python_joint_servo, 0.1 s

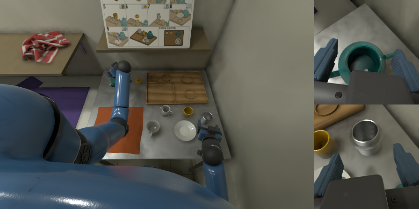R joints -21 -24 133 -21 -55 23, 452 -144 88, 84 1 -54, 1 -100 0, 82. L joints 18 24 90 -32 -76 40, 626 509 124, 37 66 -65, 87 -49 0, 88. Torso joints 686. Base. Head 19 57. Camera 96 23 738, 51 18 -84, 32 -95 0
right.servo_j([-0.361, -0.427, 2.318, -0.360, -0.952, 0.410])
right.gripper.move(0.082)
left.servo_j([0.306, 0.417, 1.577, -0.561, -1.333, 0.696])
left.gripper.move(0.088)
torso.move(0.686)
base.move(0.000, 0.000, 0.000)
head.move(0.331, 1.000)

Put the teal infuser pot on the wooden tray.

left.servo_j([0.302, 0.400, 1.544, -0.570, -1.292, 0.726])
head.move(0.329, 1.000)
